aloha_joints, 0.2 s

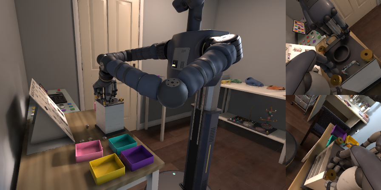R joints 71 66 -79 110 112 -66 -61, 428 -219 191, 0 0 -100, -11 99 0, 23, tips 14 28 124, 24 67 125, 6 66 125, -10 41 58, -22 40 52. L joints 63 14 -67 91 73 -69 -17, 493 -86 191, 0 1 -100, -11 99 1, 24, tips 15 -27 124, 24 -66 125, 6 -65 124, -10 -41 58, -22 -41 53. Torso joints 757. Base. Camera 649 680 437, -41 -87 -26, -91 42 3
[1.102, 0.252, -1.169, 1.581, 1.282, -1.211, -0.295, 0.24, 0.015, -0.027, 0.124, 0.024, -0.066, 0.125, 0.006, -0.065, 0.124, -0.010, -0.041, 0.058, -0.022, -0.041, 0.053, 1.235, 1.151, -1.384, 1.911, 1.960, -1.145, -1.067, 0.24, 0.014, 0.028, 0.124, 0.024, 0.067, 0.125, 0.006, 0.066, 0.125, -0.010, 0.041, 0.058, -0.022, 0.040, 0.052, 0.757, 0.000, 0.000, 0.000]

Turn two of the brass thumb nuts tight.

[1.035, 0.252, -1.154, 1.743, 0.893, -1.279, 0.299, 0.25, 0.015, -0.027, 0.124, 0.024, -0.067, 0.125, 0.006, -0.066, 0.125, -0.010, -0.041, 0.060, -0.022, -0.041, 0.054, 1.267, 1.004, -1.386, 1.760, 2.039, -1.436, -1.456, 0.25, 0.015, 0.027, 0.124, 0.024, 0.067, 0.125, 0.006, 0.067, 0.125, -0.010, 0.041, 0.060, -0.021, 0.040, 0.054, 0.756, 0.000, 0.000, 0.000]
